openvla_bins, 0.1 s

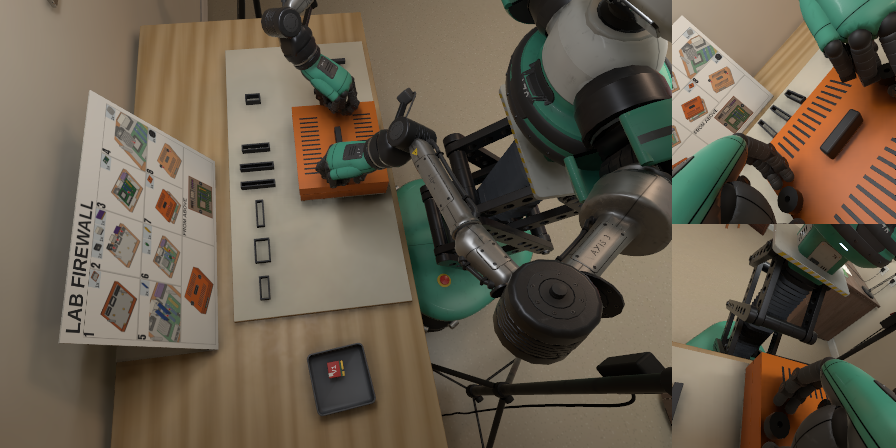R -4 -268 933, -4 39 92, 94 32 -9, 36, tips 15 22 125, 24 72 126, 6 73 125, -10 41 66, -21 39 59. L 19 -100 864, -2 38 93, 98 20 -6, 36, tips 15 -21 124, 24 -72 125, 6 -73 125, -10 -40 66, -22 -39 59. Base. Camera 850, 4 -38 -92

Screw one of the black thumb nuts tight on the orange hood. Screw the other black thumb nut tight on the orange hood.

128 128 128 129 112 89 95 128 128 128 128 128 128 128 128 128 128 128 128 128 128 128 128 128 128 129 111 89 96 128 128 128 128 128 128 128 128 128 128 128 128 128 128 128 128 128 128
